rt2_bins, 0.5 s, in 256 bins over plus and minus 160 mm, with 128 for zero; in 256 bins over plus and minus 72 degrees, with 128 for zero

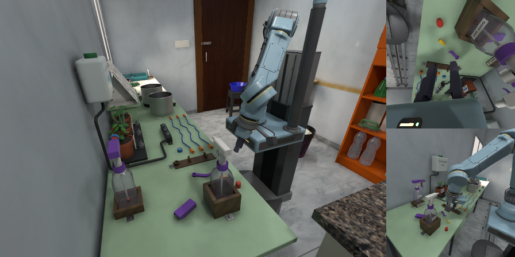R 410 391 175, 23 -10 -97, 78 62 12, 27. Camera 715 845 523, -28 -85 -45, -94 33 -4

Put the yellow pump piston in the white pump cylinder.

0 125 106 51 106 124 168 160
